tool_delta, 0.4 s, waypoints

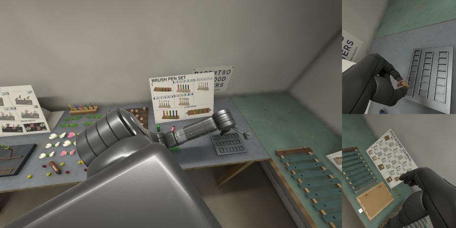R 604 192 -172, 0 100 0, 84 0 55, 96, tips 15 -12 123, 21 106 124, 4 106 125, -13 107 122, -28 104 102. L 284 566 365, -2 100 1, -69 -1 -72, 2, tips 15 -34 124, 16 -59 125, 7 -44 65, -10 -40 58, -21 -40 53. Base. Head 57 48. Camera 671, 0 75 66, 100 0 0

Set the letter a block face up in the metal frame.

R500500500500500500500 L546415522502500561498t504470486i506530485m500500498r500499499l500500499 B500499499
